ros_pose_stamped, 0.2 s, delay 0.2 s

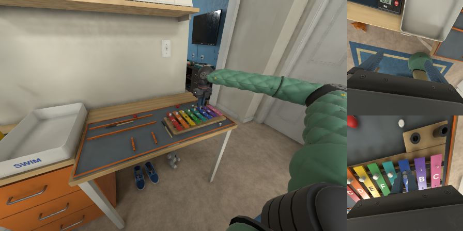R 696 -482 841, 0 0 -100, 0 -100 0, 13. L 590 484 1071, 0 0 -100, 0 -100 0, 110. Base. Head -24 34. Camera 139 -36 1225, 76 -33 -56, -40 -92 0
right_pose: {position: {x: 0.6956, y: -0.4816, z: 0.8409}, orientation: {x: -1.000, y: -0.001, z: 0.000, w: 0.000}}
right_gripper: {position: 0.0126}
left_pose: {position: {x: 0.5902, y: 0.4840, z: 1.0710}, orientation: {x: 1.000, y: 0.000, z: -0.001, w: 0.000}}
left_gripper: {position: 0.1100}
base: {forward: 0.0000, left: 0.0000, turn_left: 0.000}
head: {pan: -0.414, tilt: 0.590}

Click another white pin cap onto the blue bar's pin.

right_pose: {position: {x: 0.6958, y: -0.4821, z: 0.8333}, orientation: {x: -1.000, y: -0.001, z: 0.000, w: 0.000}}
right_gripper: {position: 0.0000}
left_pose: {position: {x: 0.5901, y: 0.4838, z: 1.0711}, orientation: {x: 1.000, y: 0.000, z: -0.001, w: 0.000}}
